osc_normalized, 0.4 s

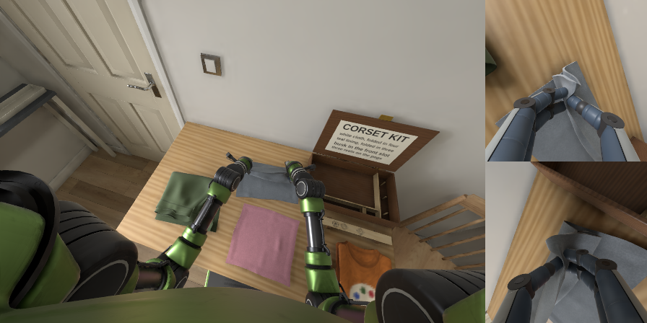R 547 -148 881, 45 2 -89, -79 -47 -41, 0, tips 0 -10 145, 12 5 145, -12 5 146. L 540 67 884, 46 2 -89, 71 -61 35, 0, tips 0 10 144, 12 -6 145, -12 -5 144. Base. Head 8 58. Camera 101 9 1649, 52 7 -85, 14 -99 0

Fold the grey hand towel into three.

[-0.147, -0.006, -0.074, 0.002, -0.076, -0.001, 1.00, 0.000, 0.000, 0.000, 0.000, 0.000, 0.000, 0.000, 0.000, 0.000, -0.164, -0.001, -0.085, -0.010, -0.078, 0.010, 1.00, 0.000, 0.000, 0.000, 0.000, 0.000, 0.000, 0.000, 0.000, 0.000, 0.000, 0.000, 0.000, 0.000, 0.000]
